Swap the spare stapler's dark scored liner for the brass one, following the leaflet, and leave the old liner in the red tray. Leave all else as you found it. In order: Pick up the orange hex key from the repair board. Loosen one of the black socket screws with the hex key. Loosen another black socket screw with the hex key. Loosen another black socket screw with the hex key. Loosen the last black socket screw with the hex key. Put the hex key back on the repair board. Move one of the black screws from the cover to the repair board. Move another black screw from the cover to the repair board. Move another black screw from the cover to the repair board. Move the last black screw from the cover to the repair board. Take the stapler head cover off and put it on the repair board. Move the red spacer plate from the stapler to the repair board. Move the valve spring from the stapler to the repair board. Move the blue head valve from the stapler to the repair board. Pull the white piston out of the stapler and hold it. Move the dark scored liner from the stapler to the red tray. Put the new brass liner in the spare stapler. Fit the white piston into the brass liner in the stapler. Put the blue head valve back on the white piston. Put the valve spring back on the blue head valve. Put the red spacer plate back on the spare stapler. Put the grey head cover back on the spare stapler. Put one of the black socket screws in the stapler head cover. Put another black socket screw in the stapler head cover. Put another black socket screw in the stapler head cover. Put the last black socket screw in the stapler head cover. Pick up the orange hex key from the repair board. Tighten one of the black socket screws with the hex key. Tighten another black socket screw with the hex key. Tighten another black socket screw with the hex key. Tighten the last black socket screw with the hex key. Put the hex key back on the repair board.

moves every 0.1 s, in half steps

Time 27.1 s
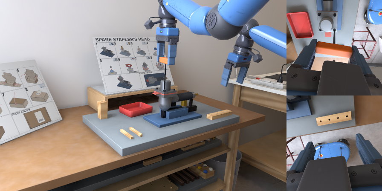C516 R597558509489598517583500555094e655522442 L524535494500600500532500405075e555497423

L500500500500606500500
L500500500500598500500
L500502500500558500500
L500506500500520500500
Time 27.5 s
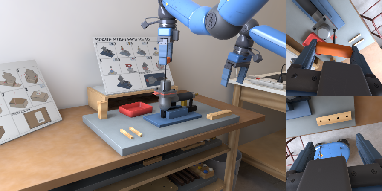C516 R597558509489598517583500555094e655522442 L524535494500600500466500406075e555496423

L502508500
L502508500
hold
hold
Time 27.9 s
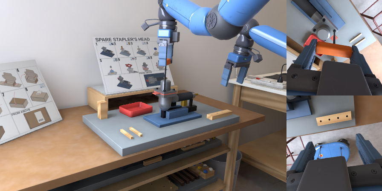C516 R597558509489598517583500555094e655522442 L524537494500600500465500406075e556497423

L500502498500454500500
L500502498500410500500
L500502498500396500500
L500502498500394500500
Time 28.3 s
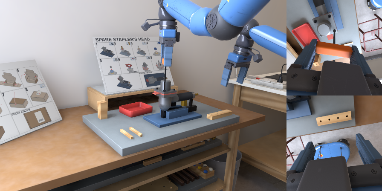C516 R597558509489598517583500555094e655522442 L524537494500600500517501402075e556497422

L500502498500392498500
L500502500500392498500
L500502500498394498500
L500502498500396500500
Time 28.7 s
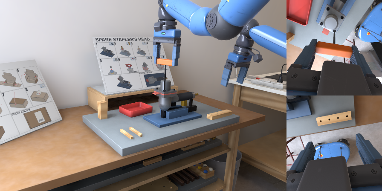C516 R597558509489598517583500555094e655522442 L524537494500600500584500446075e556497423

L500502498500396500500
L500502498500394500500
L500502498500394498500
L500502498500394498500
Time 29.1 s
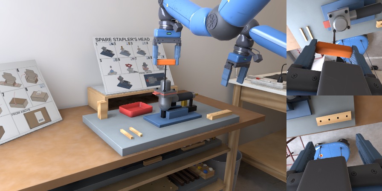C516 R597558509489598517583500555094e655522442 L524537494500600501597500524075e556497422

L500502500498396498500
L502502500498396500500
L502502498500394500500
L500502498500396500500
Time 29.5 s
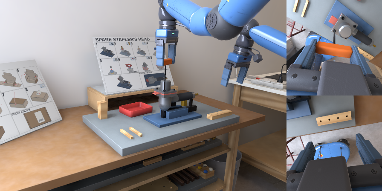C516 R597558509489598517583500555094e655522442 L524537494500600500549500587075e556497422

L500502498500396498500
L500502498500394498500
L502502500500394500500
L502502500500396500500
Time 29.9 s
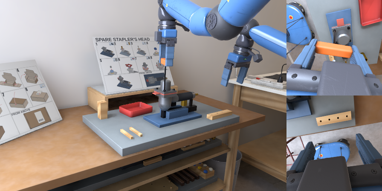C516 R597558509489598517583500555094e655522442 L524537494500600500470500595075e556497422

L500502500500396498500
L500502500500394498500
L502502500500394500500
L502502500500396500500
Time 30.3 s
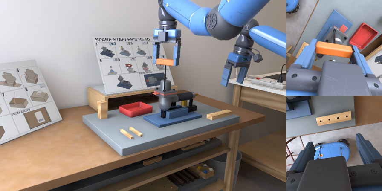C516 R597558509489598517583500555094e655522442 L524537494500600500410500543075e556497422

L500502500500396498500
L500500500500402498500
L500494500500440500500
L502488500500488500500
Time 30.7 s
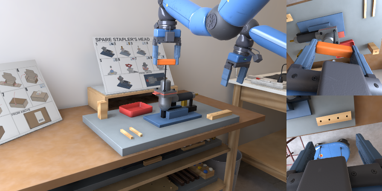C516 R597558509489598517583500555094e655522442 L524537494500600500402500479075e556497422

L502488500500542500500
L502490498500586500500
L502496498500602500500
L500498498500604500500
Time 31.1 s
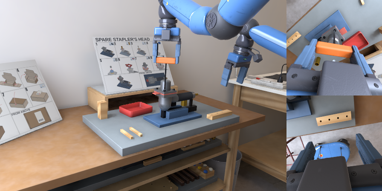C516 R597558509489598517583500555094e655522442 L525535494500600500405500532075e556497423

L498500500500606500500
L498500500500604500500
L500500500500604500500
L502498498500604500500
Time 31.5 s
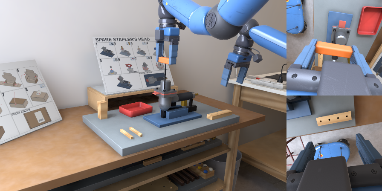C516 R597558509489598517583500555094e655522442 L524535494500600500458500591075e555497423

L502498498500604500500
L500498498500604500500
L498500500500606500500
L498500500500606500500
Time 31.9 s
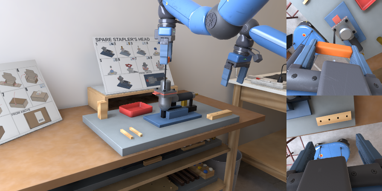C516 R597558509489598517583500555094e655522442 L524535494500600500537500593075e555496423

L500500500500604500500
L500498500500604502500
L500498500500606502500
L502498500500604500500
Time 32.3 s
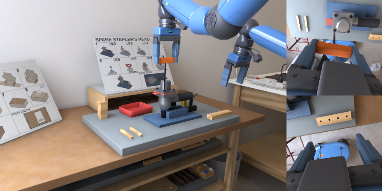C516 R597558509489598517583500555094e655522442 L524535494500600500593500536075e555497423

L500500500500604500500
L500500500500604500500
L500498498500604500500
L500498500500606500500
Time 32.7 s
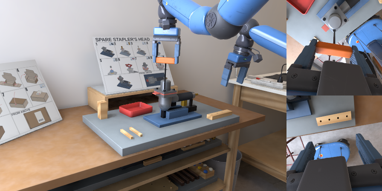C516 R597558509489598517583500555094e655522442 L524535494500600500591500458075e555496423

L500500500500606502500
L502500500500604502500
L502500500500604500500
L500498500500606500500
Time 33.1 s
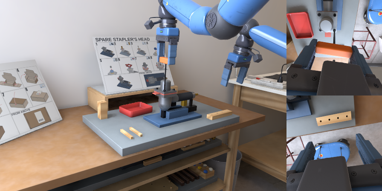C516 R597558509489598517583500555094e655522442 L524535494500600500531500405075e555496423

L500498500500604500500
L500500500500598500500
L500504500500560500500
L500506498
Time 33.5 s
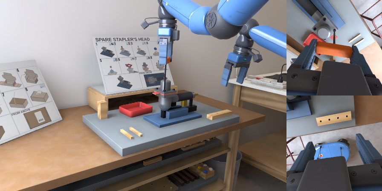C516 R597558509489598517583500555094e655522442 L524535494500600500466500406075e555496423

L502508498500502500500
L502506500
L500504500
hold
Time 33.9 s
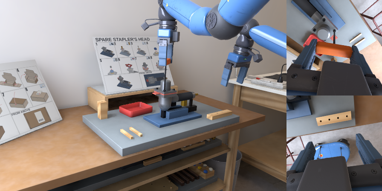C516 R597558509489598517583500555094e655522442 L524537494500600500465500406075e556497423

hold
L500502500500456500500
L500502500500410500500
L500502498500396500500
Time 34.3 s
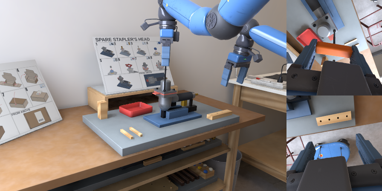C516 R597558509489598517583500555094e655522442 L524536494500600500498500400075e556497423

L500502498500394500500
L500502498500392500500
L500502498500394500500
L500502500500394500500
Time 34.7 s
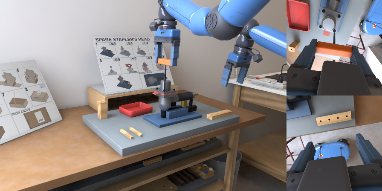C516 R597558509489598517583500555094e655522442 L524536494500600501571501430075e556497422

L500502500500394498500
L500502498500394498500
L500502498500394500500
L500502498498394500500
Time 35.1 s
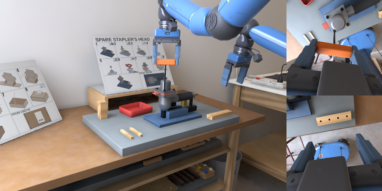C516 R597558509489598517583500555094e655522442 L524536494500600500600500504075e556497422

L500502498498394498500
L500502498500394498500
L502502498500396500500
L502502498500396500500
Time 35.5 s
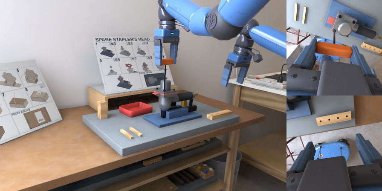C516 R597558509489598517583500555094e655522442 L524536494500600500566500576075e556497422

L500502500500394498500
L500502500498394498500
L502502500498396500500
L502502498500396500500
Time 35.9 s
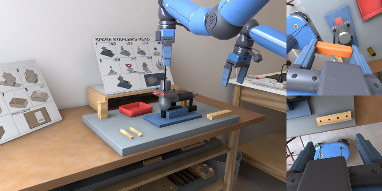C516 R597558509489598517583500555094e655522442 L524536494500600500490500599075e556497423

L500502498500396498500
L500502498500396498500
L502502500500396500500
L502502500500394500500
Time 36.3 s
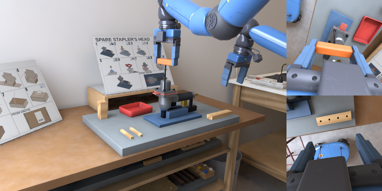C516 R597558509489598517583500555094e655522442 L524536494500600500421500561075e556497422

L500502500500394500500
L500502500500396498500
L500502500500402498500
L500494500500440500500
